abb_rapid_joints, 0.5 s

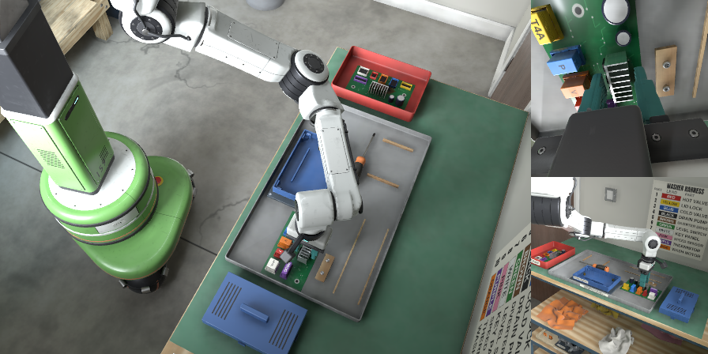R joints -14 63 90 82 -63 -87 -146, 750 -271 38, 0 1 -100, 98 -22 0, 36. Torso joints 520. Base. Camera 770 -750 1187, -13 49 -86, 97 24 -1
MoveAbsJ [-13.9,63.3,90.3,82.0,-63.2,-86.5,-146.3], vmax, fine, tool0;
g_MoveTo 35.6;
Set_torso [519.8];
Set_base [0.0,0.0,0.0];

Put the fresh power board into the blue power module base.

MoveAbsJ [-13.9,63.3,90.3,81.9,-63.2,-86.5,-146.3], vmax, fine, tool0;
g_MoveTo 0.0;
Set_base [0.2,-0.2,0.0];
